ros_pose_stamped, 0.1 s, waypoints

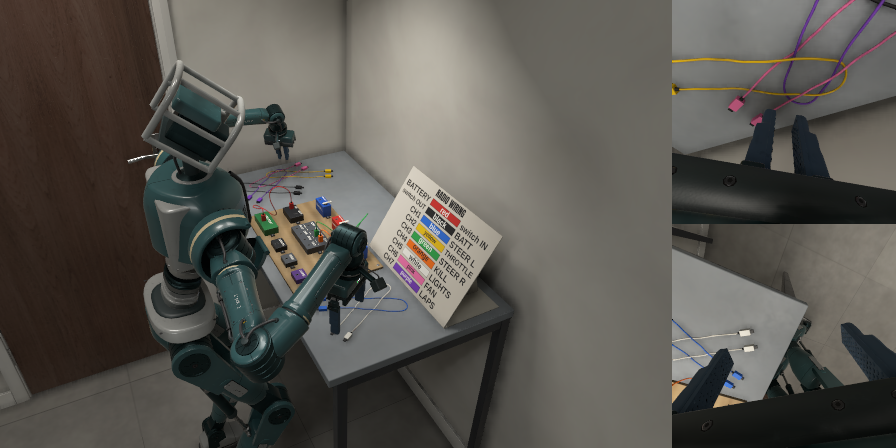R 259 -417 205, -1 1 -100, -81 -58 0, 110. L 480 588 86, 19 24 -95, -78 63 0, 18. Base. Camera -169 -1259 1109, 35 74 -57, 90 -43 -1
right_pose: {position: {x: 0.2595, y: -0.4171, z: 0.2050}, orientation: {x: -0.890, y: 0.456, z: 0.004, w: 0.001}}
right_gripper: {position: 0.1100}
left_pose: {position: {x: 0.4804, y: 0.5876, z: 0.0861}, orientation: {x: -0.426, y: 0.892, z: 0.067, w: 0.137}}
left_gripper: {position: 0.0184}
base: {forward: 0.0000, left: 0.0000, turn_left: 0.000}

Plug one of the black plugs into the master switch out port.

right_pose: {position: {x: 0.2589, y: -0.4162, z: 0.2051}, orientation: {x: -0.892, y: 0.452, z: 0.004, w: 0.001}}
left_pose: {position: {x: 0.4782, y: 0.5830, z: 0.0761}, orientation: {x: -0.422, y: 0.893, z: 0.069, w: 0.141}}
base: {forward: 0.0003, left: -0.0003, turn_left: 0.000}
